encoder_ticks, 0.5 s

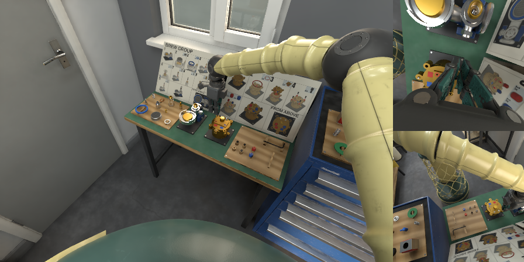R joints 107 -13 50 65 128 61 -23, 786 285 854, 0 0 -100, 100 -9 0, 8. Torso joints 625. Camera 120 37 1472, 60 31 -74, 46 -89 0
3266,1904,2619,2790,3499,2747,1785,8,625

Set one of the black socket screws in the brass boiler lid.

3261,1903,2616,2790,3496,2743,1787,0,625
